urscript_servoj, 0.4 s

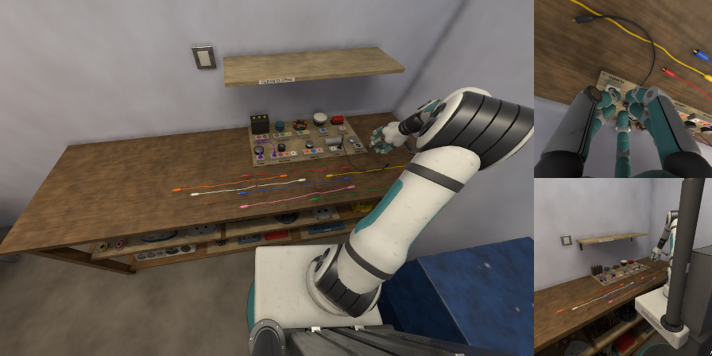R joints 40 31 89 27 49 -125, 608 -345 139, 39 12 -91, 30 92 25, 22, tips 0 -19 147, 19 -6 146, 11 15 146, -11 15 146, -19 -6 147. Torso joints 587. Base. Camera 15 183 724, 58 -2 -81, -3 -100 0
servoj([0.6943, 0.5387, 1.5538, 0.4627, 0.8612, -2.1742])
rq_move(220)
set_thumb([0.000, -0.019, 0.147])
set_index([0.019, -0.006, 0.146])
set_middle([0.011, 0.015, 0.146])
set_ring([-0.011, 0.015, 0.146])
set_little([-0.019, -0.006, 0.147])
set_torso([0.587])
set_base([0.000, 0.000, 0.0000])

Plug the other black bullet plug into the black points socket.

servoj([0.7100, 0.6132, 1.4159, 0.3276, 0.9679, -2.3891])
set_index([0.020, -0.006, 0.147])
set_ring([-0.011, 0.016, 0.146])
set_base([0.000, 0.000, 0.0001])
